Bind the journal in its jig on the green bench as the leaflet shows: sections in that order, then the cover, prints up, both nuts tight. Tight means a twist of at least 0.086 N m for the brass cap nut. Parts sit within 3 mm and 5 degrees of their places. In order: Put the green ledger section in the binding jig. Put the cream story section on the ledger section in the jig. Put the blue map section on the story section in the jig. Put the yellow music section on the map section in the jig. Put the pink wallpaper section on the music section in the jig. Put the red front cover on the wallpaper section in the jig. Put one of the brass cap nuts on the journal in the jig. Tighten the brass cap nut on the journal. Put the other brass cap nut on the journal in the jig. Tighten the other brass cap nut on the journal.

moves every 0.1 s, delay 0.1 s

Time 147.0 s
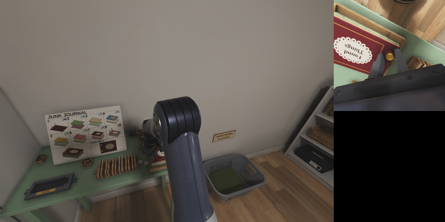C532 R483660378499600500460500409026e508547317

R500500500500440500500
R500499500500440500500
R501499500500440499500
R501499499501441499500
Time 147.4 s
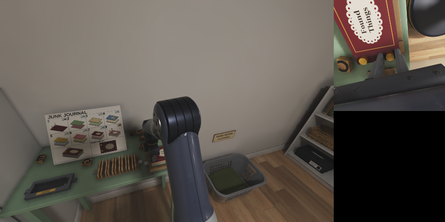C532 R483660378499600500547500412026e508547318

R501500499501441500500
R501499499500441500500
R500499500500445500474
R500500500500466500500
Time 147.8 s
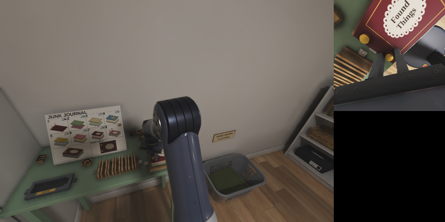C532 R483660378500600500598500482026e508547317

R501500499500488500500
hold
hold
hold
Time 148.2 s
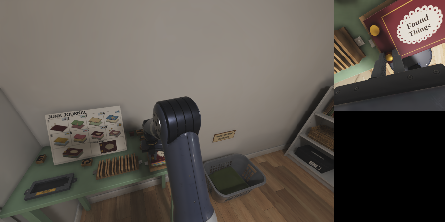C532 R483660378500600500599500513016e508547318

R501500499500525500500
R501500499500550500500
R501500499500560500500
R501500499500560501500
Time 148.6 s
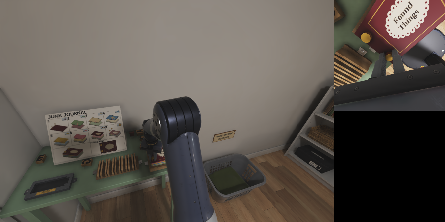C532 R483660378500600500594500465016e508547317

R500500499500559501500
R500500500500559501500
R500500500500559501500
R500500500500560501500
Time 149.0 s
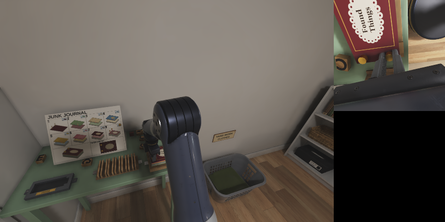C532 R483660378500600500532500405016e507547317

R500500500500560501500
R500500500500559501500
R500500501500559501500
R500500501500559501500
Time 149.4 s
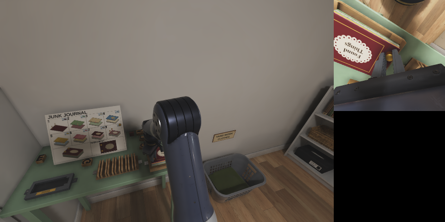C532 R483660378500600500445501416016e507547317

R500500501500559501500
R500500501500560501500
R500500501500561501500
R501500501500560501500
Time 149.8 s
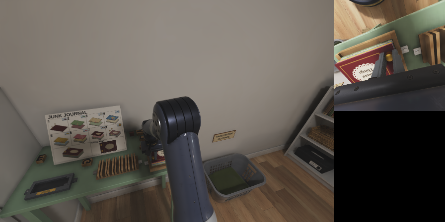C532 R483660378501600500400501491016e507547318

R501500502500559501500
R501500502500560501500
R501500501501561501500
R502500501501560500500
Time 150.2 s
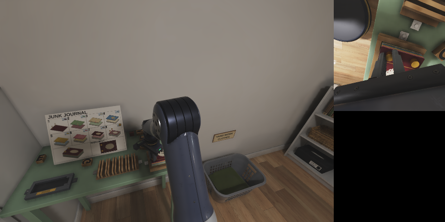C532 R483660378500600499430500572016e507547318

R502500501500560500500
R502500501500560501500
R502500501500560500500
R502500500500551500510
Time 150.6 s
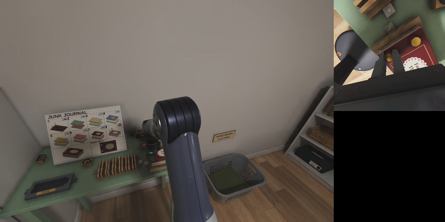C532 R483660378500600500524500597016e508547318

R502500500500510500500
R501499500500465500500
R501499500501445499500
R501499500501440499500
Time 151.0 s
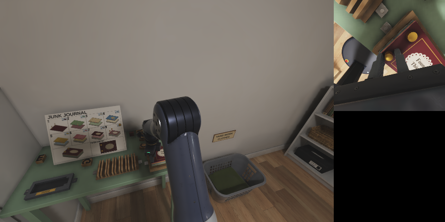C532 R483660378500600500509500600026e508547318

R500499499500440500500
R500500499500440500500
R501500500500440500500
R501499500500440499500
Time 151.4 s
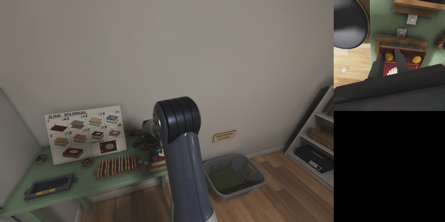C532 R483660378500600500427500568026e508547317

R501499499500440499500
R500500499500441500500
R500500499500441500500
R501499500501441500500
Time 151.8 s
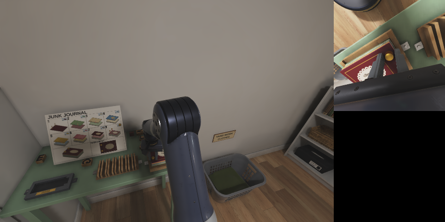C532 R483660378500600500401500486026e507547318

R501499500501440500500
R501499499500441500500
R501500499500440499500
R501500500501441499500
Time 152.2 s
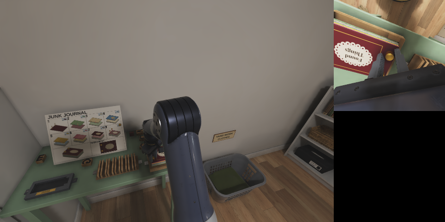C532 R483660378499600500450500413026e508547317

R500500500501440500500
R500499499500441500500
R501499499500441499500
R501499500501441499500
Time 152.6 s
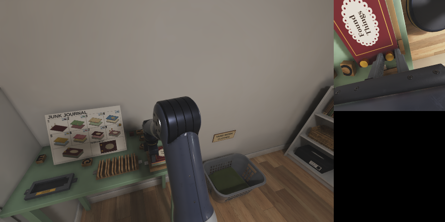C532 R483660378500600500536500407026e508547318

R501500500501440500500
R500500499500440500500
R500499499500441500500
R501499500500445500474
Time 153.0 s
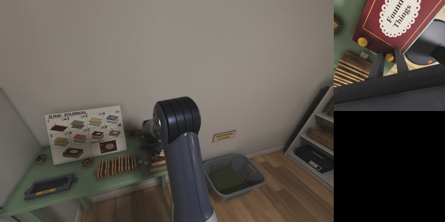C532 R483660378500600500596500471026e507547318

R501499500501466500500
R501500499501487500500
hold
hold
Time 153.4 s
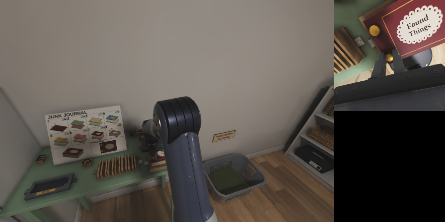C532 R483660378500600500599500513017e508547317

hold
R501500499499525500500
R501500499499550500500
R501500499500559500500
R500500500500558501500
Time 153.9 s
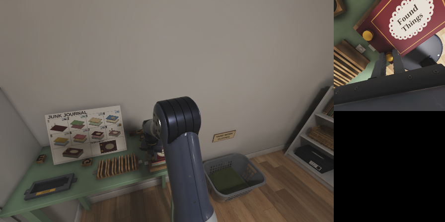C532 R483660378500600500594500466017e507547317

R500500500500559501500
R500500500500559501500
R500500500500560501500
R500500500500559501500
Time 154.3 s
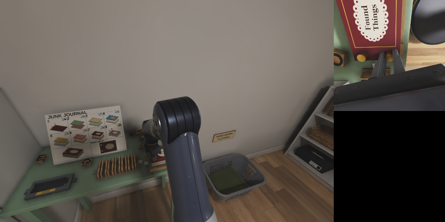C532 R483660378500600500542500409017e507547318

R500500500500559501500
R500500500500560501500
R500500501500559501500
R500500501500558501500
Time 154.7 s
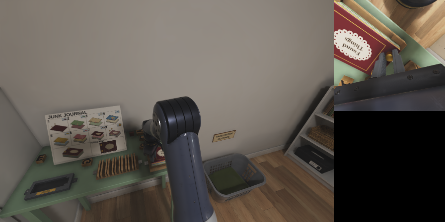C532 R483660378500600500455500410017e507547318

R500500501500560501500
R500500501500561501500
R500500502500559501500
R501500502500559501500
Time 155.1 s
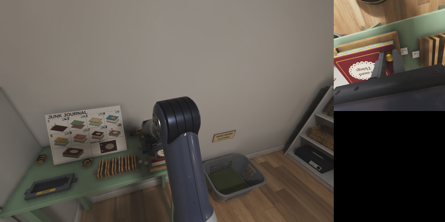C532 R483660378500600500402500478017e507547318

R501500502501559501500
R501500502501559501500
R502500502501560501500
R502500501500559501500
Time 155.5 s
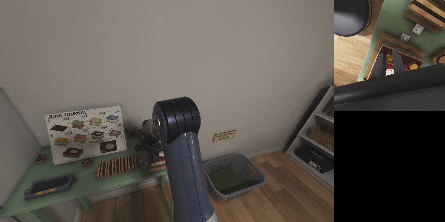C532 R483660378500600500422500562017e507547318

R502500501500560500500
R502500501500560500500
R502500501500559500500
R501500500500560500500
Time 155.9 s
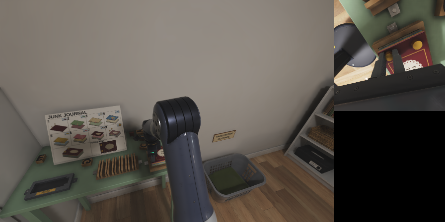C532 R483660378500600500499500600017e507547318

R500499501500559500500
R500499501501556500500
R500499501501536501500
hold
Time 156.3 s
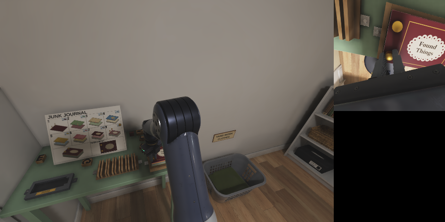C532 R483660378500600500576500565016e507547318

R501500500500493500500
hold
hold
hold
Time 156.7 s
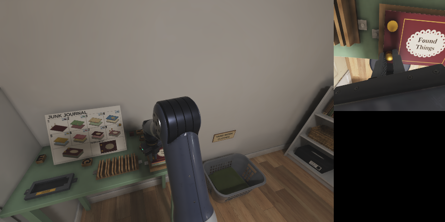C532 R483660378500600500578500562016e508547318

hold
R501500499500500500514
hold
hold
hold
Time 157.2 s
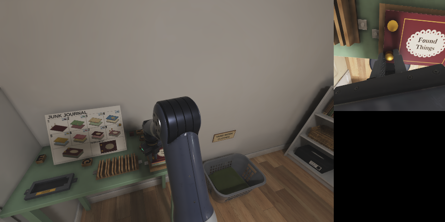C532 R483660378500600500578500562029e507547318

R501495500
R501488500
R501479498501497500500
R501471495504493500500
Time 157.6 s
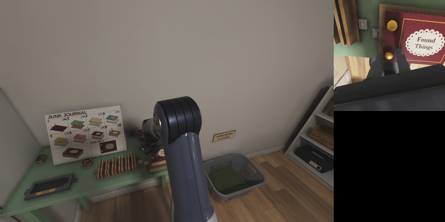C532 R483658378500600500578500562030e508546316

R503469491507488500500
R504472488509482500500
R505474486511478500500
R505474485512477500500
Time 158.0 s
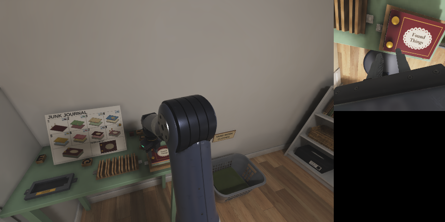C532 R484646374499600509566494575030e512540305

R505475484512477500500
R504475485511477500500
R504476486511479500500
R503479488510482500500
